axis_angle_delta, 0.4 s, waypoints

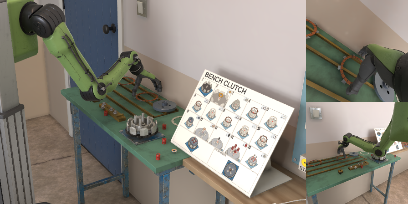R 579 -309 37, 0 2 -100, 88 -48 -1, 96, tips 15 -21 118, 21 115 119, 4 115 120, -13 116 117. Base. Camera -1189 -1236 844, 82 41 -40, 45 -89 1

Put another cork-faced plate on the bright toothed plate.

position: 0.0 0.0 -2.4; rotation: -0.35 -0.86 0.37 0.3; thumb: 0.0 0.0 0.0; index: 0.0 0.0 0.0; middle: 0.0 0.0 0.0; ring: 0.0 0.0 0.0
base: 0.0 0.0 0.0
